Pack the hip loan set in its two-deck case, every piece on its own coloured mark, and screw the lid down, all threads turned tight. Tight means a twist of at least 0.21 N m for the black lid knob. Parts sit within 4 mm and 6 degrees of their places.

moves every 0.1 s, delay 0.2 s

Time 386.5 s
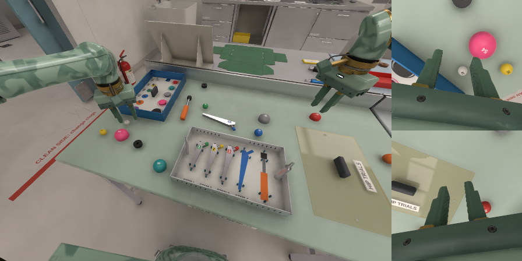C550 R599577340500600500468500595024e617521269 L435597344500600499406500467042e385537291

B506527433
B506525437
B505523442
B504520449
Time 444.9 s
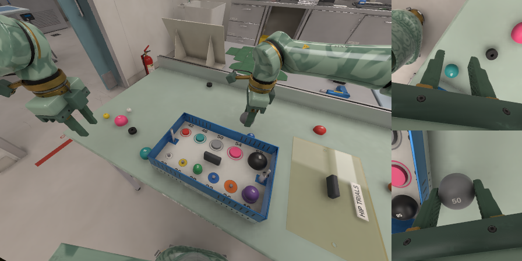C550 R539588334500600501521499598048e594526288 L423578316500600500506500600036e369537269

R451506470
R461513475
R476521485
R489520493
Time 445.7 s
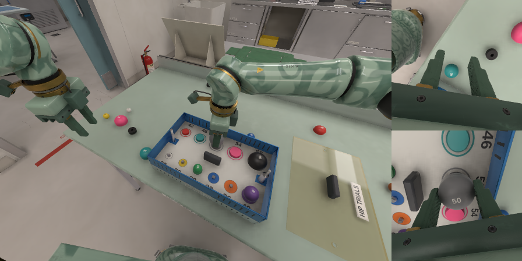C550 R516596320500600500521500598048e583530293 L423578316500600500506500600036e369537269

R501502499
R502507498
R502511498
R502513499
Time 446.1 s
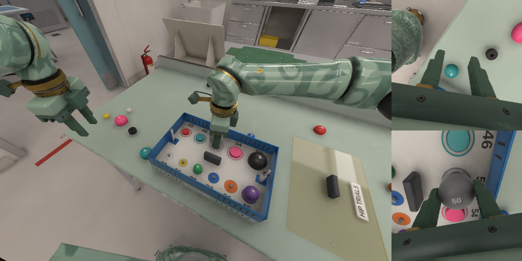C550 R516597320500600500521500598048e583531293 L423578316500600500506500600036e369537269

R501512499
R500510499
R500507499
R500505500
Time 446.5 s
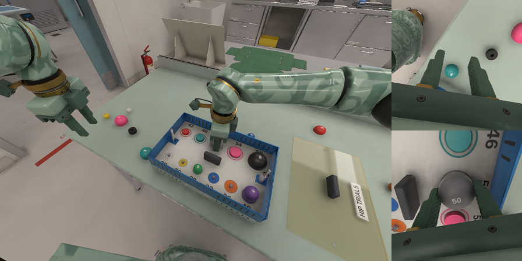C550 R517603320500600500521500598048e583534293 L423578316500600500506500600036e369537269

R500503500
hold
hold
R500500499500500500510
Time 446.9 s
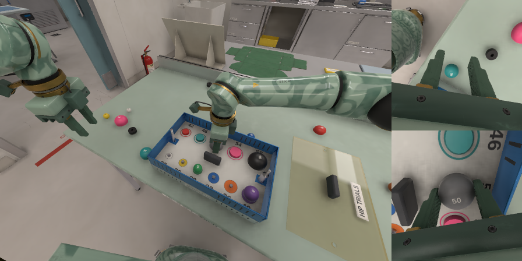C550 R517604320500600500521500598048e583535293 L423578316500600500506500600036e369537269

hold
hold
hold
R500494500
R500483500
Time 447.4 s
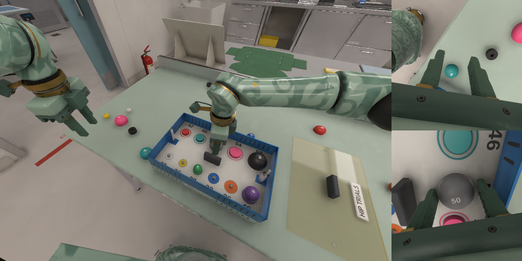C550 R517604320500600500521500598058e583535293 L423578316500600500506500600036e369537269

R500473500
R500470499
R506473501
R518476503
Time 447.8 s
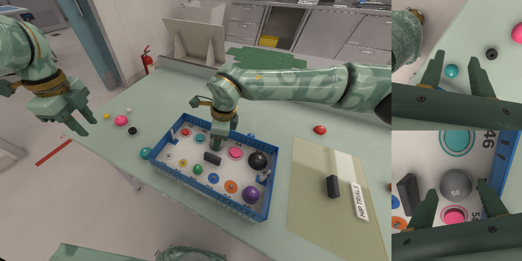C550 R517596320500600500521500598058e584529293 L423578316500600500506500600036e369537269

R533483506
R548492509
R557498511
R560500512
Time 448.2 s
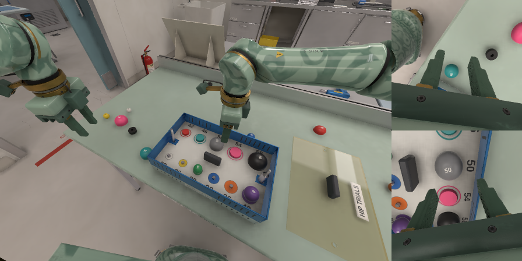C550 R530587323500600500521500598058e594525288 L423578316500600500506500600036e369537269

R559500512499501500500
R558500511
R559502511
R559505511
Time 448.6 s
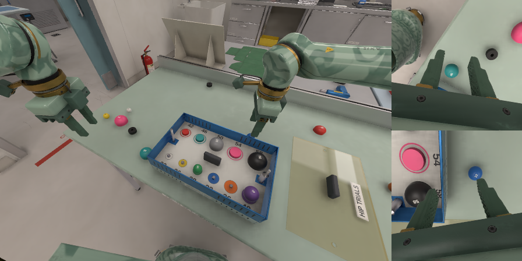C550 R552587328499600499521501598058e608525279 L423578316500600500506500600036e369537269

R558508511
R557511511
R557512511
R558512512
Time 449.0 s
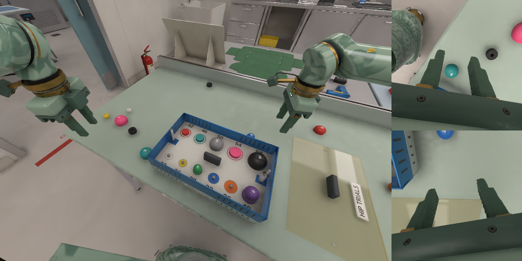C550 R578590333499600499521501598058e616527271 L423578316500600500506500600036e369537269

R558512512501500499500
R557512511
R557511511
R556511512500500499500
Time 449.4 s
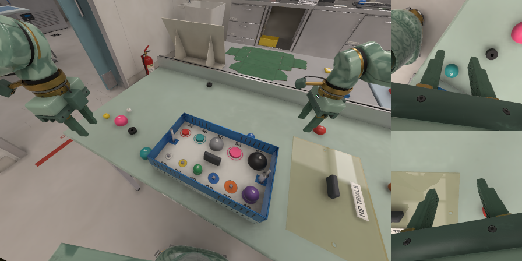C550 R603596339499600500522500598058e619531269 L423578316500600500506500600036e369537269

R550513510
R537515508
R522512505
R508505503
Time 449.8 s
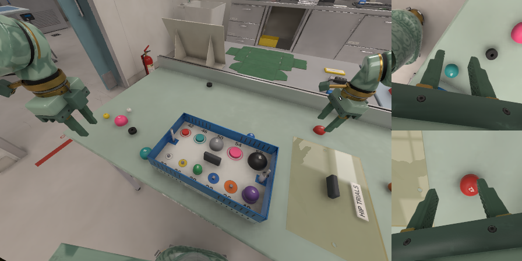C550 R627602344499600499522501598058e615536274 L423578316500600500506500600036e369537269

R501501501
hold
hold
R499499500
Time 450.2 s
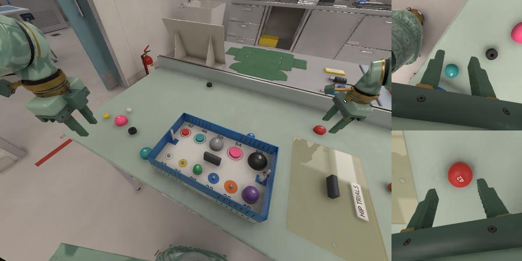C550 R629604345499600500522500598058e614537275 L423578316500600500506500600036e369537269

hold
R499499500
R499499500
hold
hold
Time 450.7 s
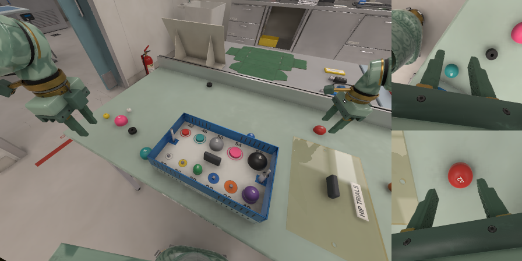C550 R629604345500600500522500598058e614537275 L423578316500600500506500600036e369537269

hold
R499503502
R498508505500500499500
R498514505
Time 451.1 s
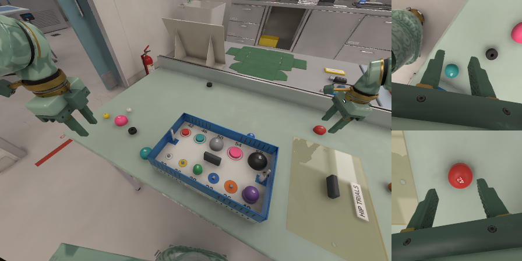C550 R629604345500600500522500598058e613538275 L423578316500600500506500600036e369537269

R499516503
R500516501
R501514500
R500511499
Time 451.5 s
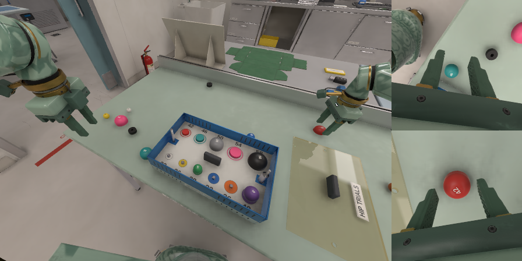C550 R628611347500600500522500598058e610542278 L423578316500600500506500600036e369537269

R500506499
hold
hold
R500499500
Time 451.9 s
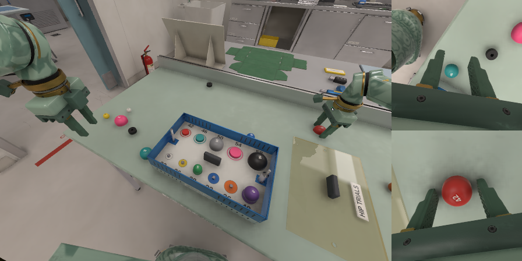C550 R628615347500600500522500598058e610544278 L423578316500600500506500600036e369537269

hold
R500499500500500500460
R500500500500500500460
R500500499500500500460
R500500499500500500490
R498498499500500500490
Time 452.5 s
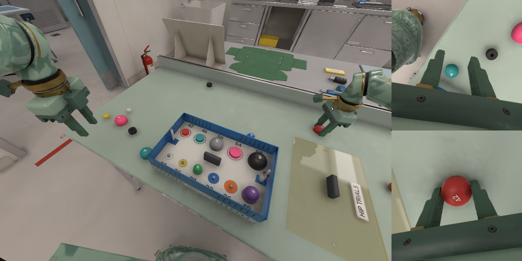C550 R628614347500600500522500598040e610544279 L423578316500600500506500600036e369537269

R486490499500500500490
R472481498
R455478497
R442481496
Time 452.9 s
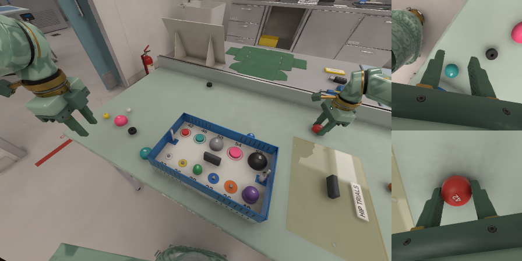C550 R620609346501600500522500598040e613540276 L423578316500600500506500600036e369537269

R436483496500500501500
R435484496
R435483496
R435483496
